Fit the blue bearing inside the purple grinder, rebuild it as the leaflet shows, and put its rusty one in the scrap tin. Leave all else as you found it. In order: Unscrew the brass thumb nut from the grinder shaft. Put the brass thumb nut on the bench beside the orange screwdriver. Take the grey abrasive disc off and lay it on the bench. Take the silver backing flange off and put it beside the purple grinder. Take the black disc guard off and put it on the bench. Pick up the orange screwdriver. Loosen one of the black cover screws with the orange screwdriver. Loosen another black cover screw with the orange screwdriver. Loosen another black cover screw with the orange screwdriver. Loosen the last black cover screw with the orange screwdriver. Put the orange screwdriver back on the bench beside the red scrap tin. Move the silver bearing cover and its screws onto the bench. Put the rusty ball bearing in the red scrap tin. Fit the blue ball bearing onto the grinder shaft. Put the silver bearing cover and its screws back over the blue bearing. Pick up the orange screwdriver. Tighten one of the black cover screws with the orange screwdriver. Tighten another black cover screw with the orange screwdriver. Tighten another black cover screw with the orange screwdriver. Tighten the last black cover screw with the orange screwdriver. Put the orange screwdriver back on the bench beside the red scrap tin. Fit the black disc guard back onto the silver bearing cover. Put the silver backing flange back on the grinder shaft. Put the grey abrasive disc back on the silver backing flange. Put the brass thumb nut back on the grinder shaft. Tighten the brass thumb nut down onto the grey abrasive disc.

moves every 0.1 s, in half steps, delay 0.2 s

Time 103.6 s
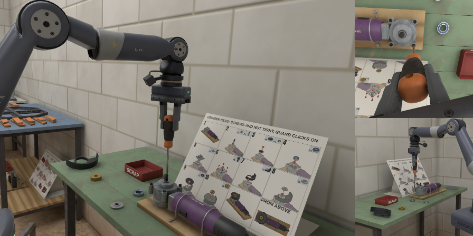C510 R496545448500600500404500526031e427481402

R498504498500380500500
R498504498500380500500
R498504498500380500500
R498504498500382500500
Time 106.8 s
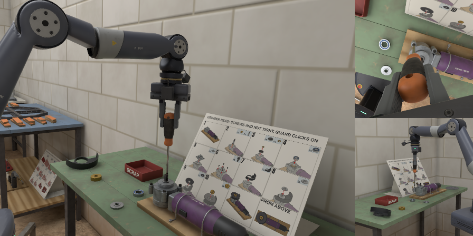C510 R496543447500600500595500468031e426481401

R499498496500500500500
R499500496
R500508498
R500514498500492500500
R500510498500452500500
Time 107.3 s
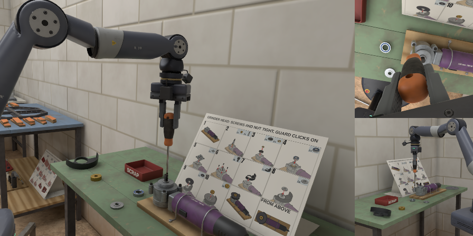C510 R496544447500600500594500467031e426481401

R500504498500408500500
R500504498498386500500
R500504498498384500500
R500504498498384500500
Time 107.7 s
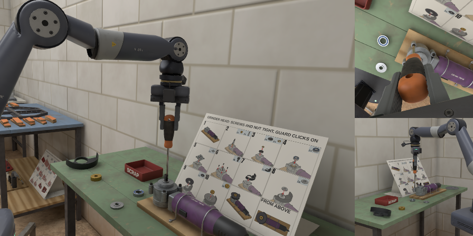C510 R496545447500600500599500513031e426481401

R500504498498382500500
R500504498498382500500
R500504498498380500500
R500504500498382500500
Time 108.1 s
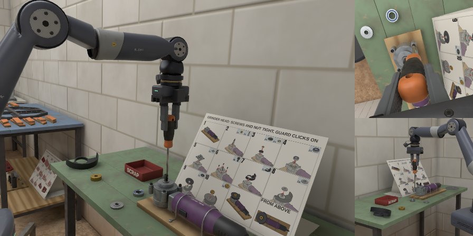C510 R496545447500600500553500585031e426481401

R500504500498384500500
R500504498500384500500
R500504498500382500500
R498504498500380500500
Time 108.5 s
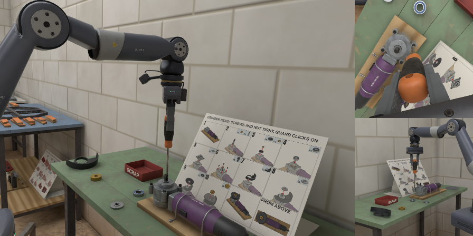C510 R497545448500600500459500591031e427481401

R498504500498382498500
R498504500500382498500
R498504498500380500500
R500504498500382500500
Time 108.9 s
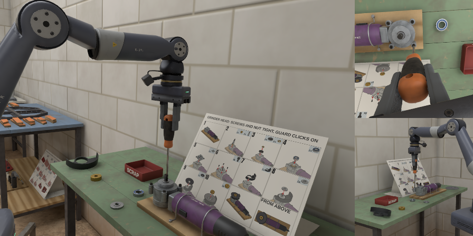C510 R496545448500600500407500536031e426481402

R498504498500384500500
R498504498498384500500
R498504498500380500500
R500504498500382500500
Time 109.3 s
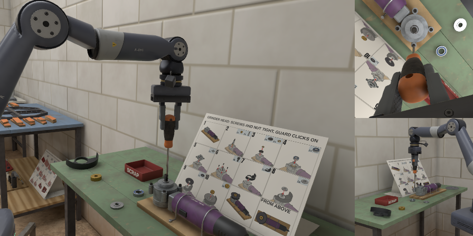C510 R496545448500600500419500442031e426481401

R498502498500392500500
R498494498500430500500
R498488498500484500500
R500486498502544500500
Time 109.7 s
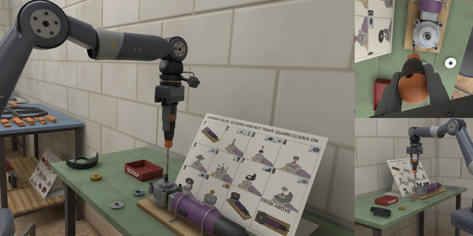C510 R496545448500600500475500403031e426481401

R500492498502592500500
R500496498502614500500
R500498498500614502500
R500498498500616502500
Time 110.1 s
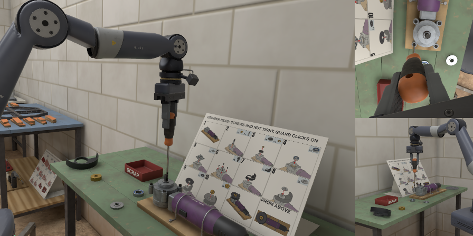C510 R496543448500600500438500422031e426481401

R502500498502616500500
R500498498502616500500
R500498498500616500500
R500498498500616500500
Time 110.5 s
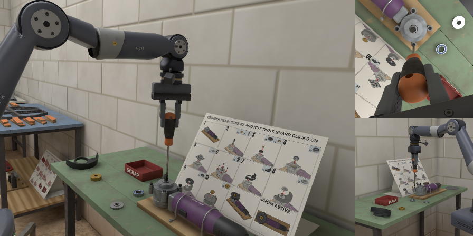C510 R496543448500600500400500509031e426481401

R500498498502618500500
R499496496502618500500
R499498496502618500500
R499498496502616500500
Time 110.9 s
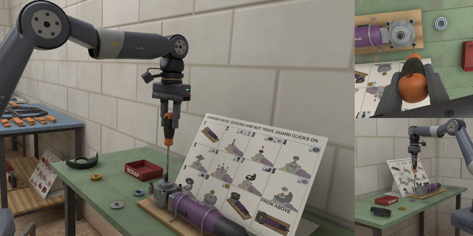C510 R497543448500600500434500576031e426481401

R499498496502616500500
R499498496502618502500
R497498497502618502500
R497498497502618500500
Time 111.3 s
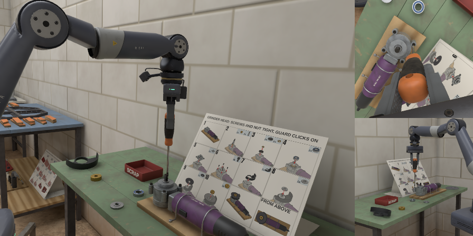C510 R497543448500600500516500599031e427481401

R498498498500616500500
R498498498500618500500
R498498498502616500500
R497498497502616500500
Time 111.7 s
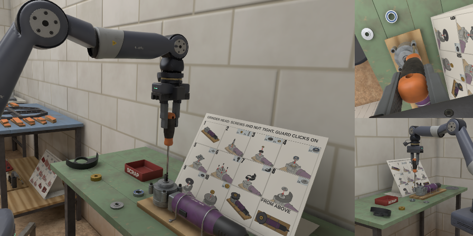C510 R496543447500600500587500549031e426481401

R497500497502610500500
R498508498500568500500
R498512498500516500500
R500510498500456500500
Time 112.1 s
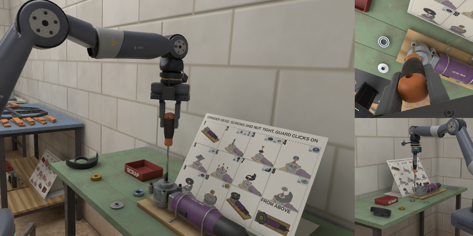C510 R496543447500600500596500471031e426481401

R499504496500408500500
R500504498498386500500
R502504498498380500500
R502504498498380500500
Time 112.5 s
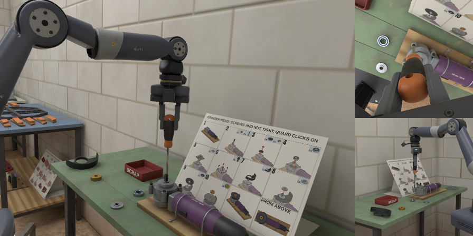C510 R496545447500600500599500512031e426481401

R500504498498380500500
R500504498498382498500
R500504498498380500500
R502504500498382500500
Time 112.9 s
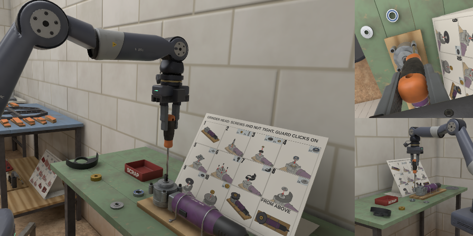C510 R496545447500600500554500584031e426481401

R500504500498380500500
R500504498500380500500
R500504498500382500500
R498504498500380500500
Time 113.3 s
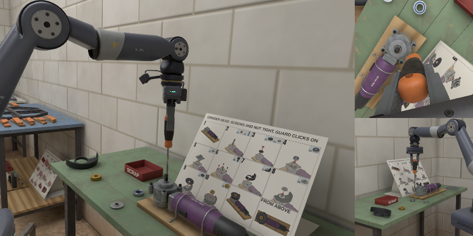C510 R497545448500600500469500595031e427481402

R498504500500382498500
R498504500500380498500
R498504500498382500500
R498504498500380500500
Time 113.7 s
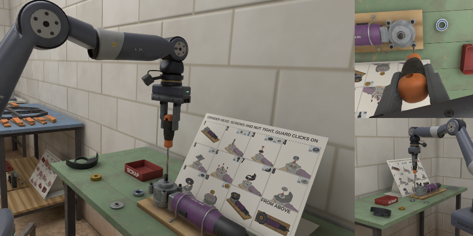C510 R496545448500600500407500537031e426481401

R498504498500382500500
R498504498500382500500
R498504498498380500500
R498504498500380500500
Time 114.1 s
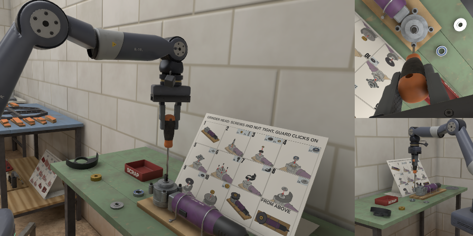C510 R496545448500600500412500452031e426481401

R499504496500388500500
R500504498500428500500
R500504498500474500500
hold
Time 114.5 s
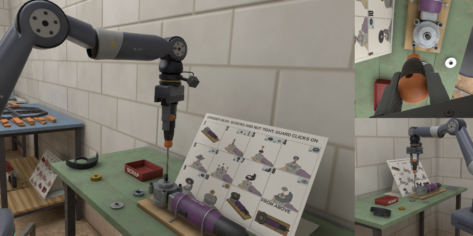C510 R496544448500600500475500403031e426481401

hold
R500494498
R500488498500506500500
R500486498500548500500
R500492498502592500500
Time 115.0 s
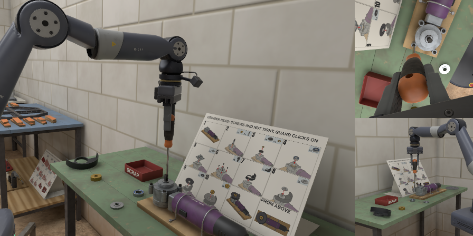C510 R496544448500600500478500402031e426481401

R500498498502612500500
R500498498502616502500
R500498498502616502500
R500498498500616500500
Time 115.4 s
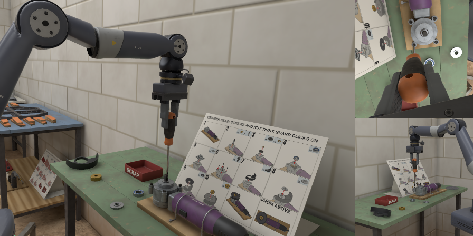C510 R496543448500600500422500437031e426481401

R500498498500616500500
R500498498502616500500
R499498496502616500500
R499498496502618500500
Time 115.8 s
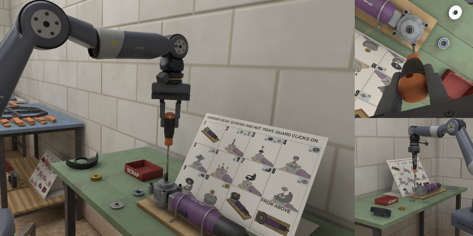C510 R496543448500600500402500519031e426481401

R500498498502616500500
R500498498502616502500
R499498496502618502500
R499498496500616500500
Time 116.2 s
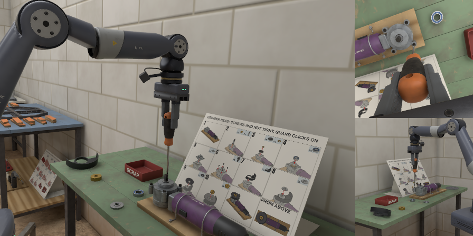C510 R497543448500600500453500588031e426481401

R497498497500616500500
R498498498502616500500
R497498497502616500500
R497498497502616500500
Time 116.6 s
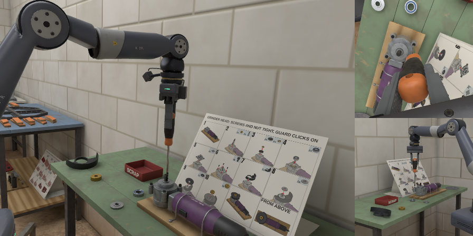C510 R497543448500600500538500592031e426481401

R498498498502614500500
R498498498502618500500
R498498498502618500500
R498498498500610500500
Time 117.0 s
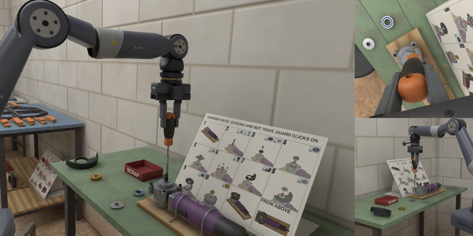C510 R496543447500600500595500530031e426481401

R498506498500566500500
R500514498500514500500
R499510496500456500500
R499506496500408500500
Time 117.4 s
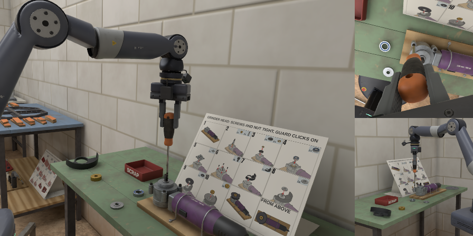C510 R496544448500600500595500468031e426481401

R500504498500386500500
R502504498498382500500
R500504498498382500500
R500504498498380500500
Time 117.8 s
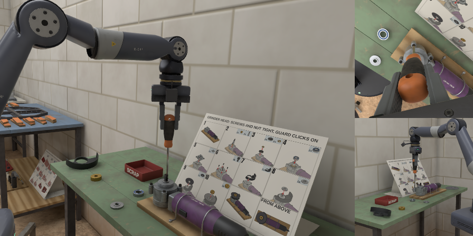C510 R496544447500600500590500544031e426481401

R500504498498380500500
R500504498498382500500
R500504498500382500500
R500504498500382500500
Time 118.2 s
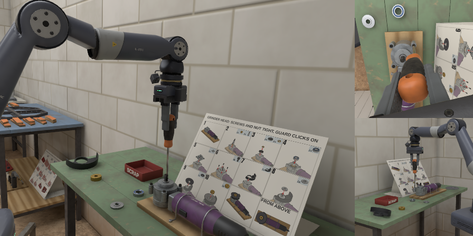C510 R496544448500600500533500594031e426481401

R500504500498380498500
R498504500498380498500
R500504498500382500500
R500504498500382500500
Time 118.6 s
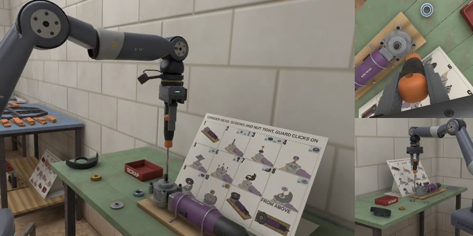C510 R496544448500600500449500586031e426481402

R498504498500382500500
R498504500498382498500
R498504498498382498500
R500504498500380500500
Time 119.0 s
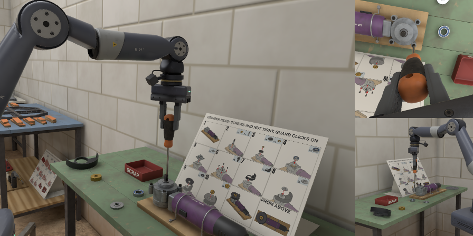C510 R496544448500600500401500515031e426481401

R500504498500380500500
R498504498500382500500
R498504498500382500500
R498504498500390500500
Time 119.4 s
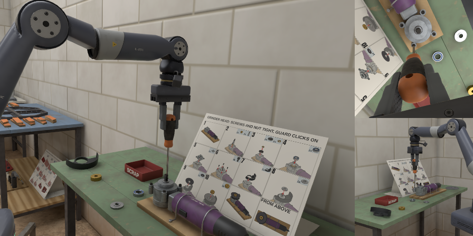C510 R496544448500600500426500433031e426481401

R500504498500432500500
R500504498500474500500
hold
hold
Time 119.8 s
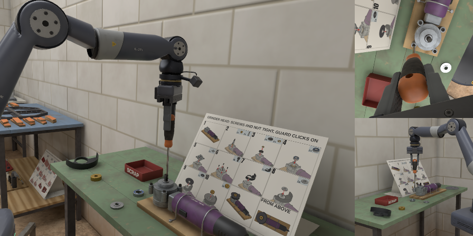C510 R496544448500600500480500402031e426481401

R500494498
R500488498500508500500
R498488498500550500500
R498492498502592500500
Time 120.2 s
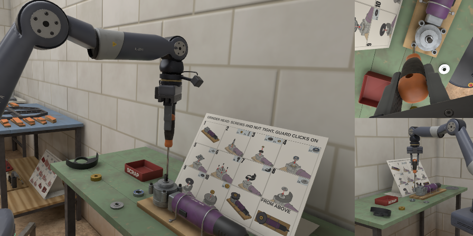C510 R496543448500600500478500402031e426481401

R500496498502612500500
R500498498502618500500
R500498498500618500500
R500498498500616500500
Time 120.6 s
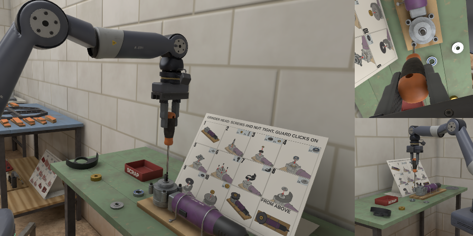C510 R496543448500600500411500455031e426481401

R500498498502616500500
R500498498502616500500
R499498496502618500500
R499498496502616502500
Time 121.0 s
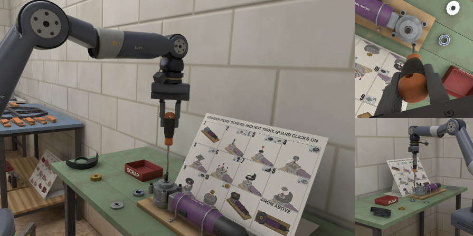C510 R496543448500600500405500530031e426481401

R499498496502616502500
R500498498502618500500
R500498498500616500500
R498498498502616500500
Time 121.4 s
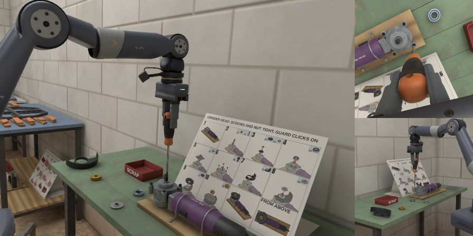C510 R497543448500600500463500593031e426481401

R497498497502618500500
R497496497502618500500
R499498496502614500500
R500498498502616500500
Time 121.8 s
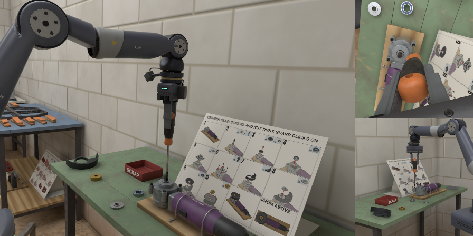C510 R496543448500600500548500588031e426481401

R498498498502616500500
R498498498502618502500
R497498497502618502500
R499500496500608500500
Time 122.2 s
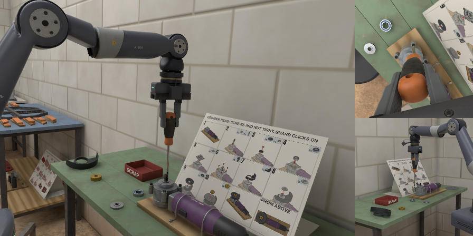C510 R496543447500600501600500507031e426481401

R498506498500566500500
R498514498500516500500
R500510498500456500500
R500506498500410500500
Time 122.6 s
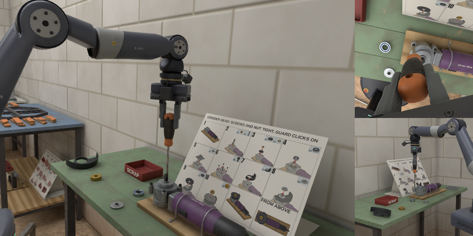C510 R496544447500600500595500469031e426481401

R500504498498390500500
R500504498498382498500
R500504498500384500500
R502504498500386500500
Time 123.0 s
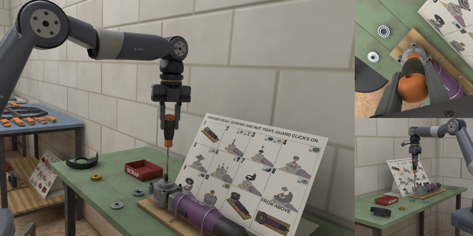C510 R496544448500600500590500543031e426481401

R500504498498384500500
R500504498498384498500
R500504498500386498500
R500504498500384500500
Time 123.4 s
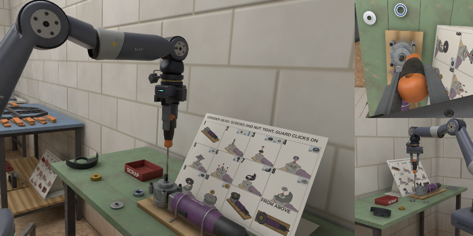C510 R496544448500600500527500596031e426481401

R500504500498384500500
R500504500498384500500
R500504498500384500500
R498504498500384500500
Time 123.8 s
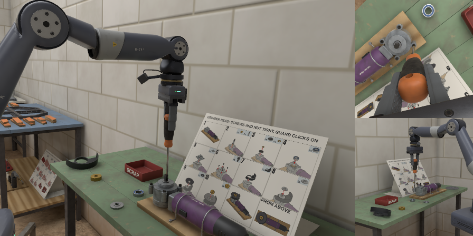C510 R497544448500600500445500583031e427481402

R498504498500384498500
R498504498498386498500
R500504498498386500500
R500504498498382500500
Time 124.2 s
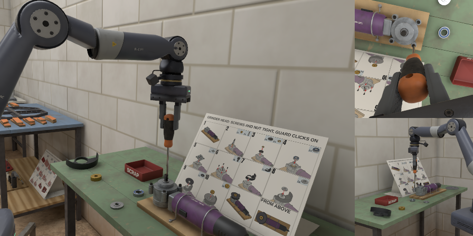C510 R496544448500600500401500513031e426481401

R499504496500384500500
R497504497500384500500
R498504498498384500500
R498504498498390498500
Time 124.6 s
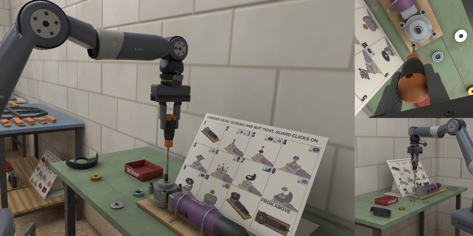C510 R496544448500600501425500434031e426481401

R500504498500432500500
R499504496500476500500
hold
hold
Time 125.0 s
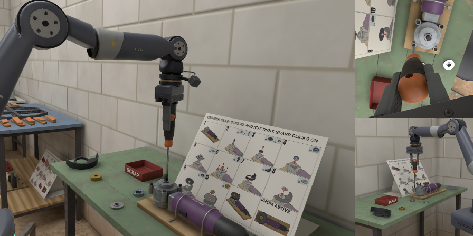C510 R496544448500600500468500405031e426481401

R500492498
R500482498500506500500
R497482497500546500500
R497488495502590500500
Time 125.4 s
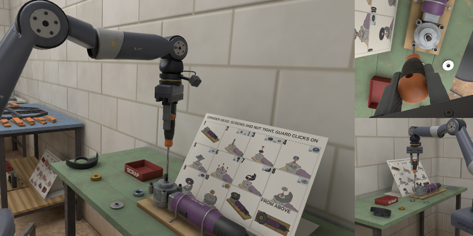C510 R496543448500600500467500406031e426481401

R494492493502610500500
R492492492502616502500
R490492490500612502500
R489492488500612500500
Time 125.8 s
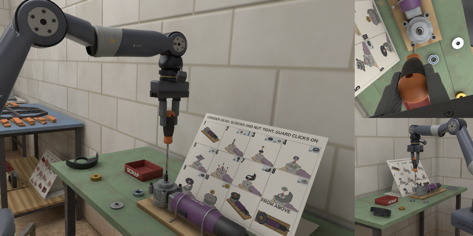C510 R495541447500600500411500455031e425480400

R487492487500614500500
R484492485502614500500
R484494483502616500500
R484494483502616500500
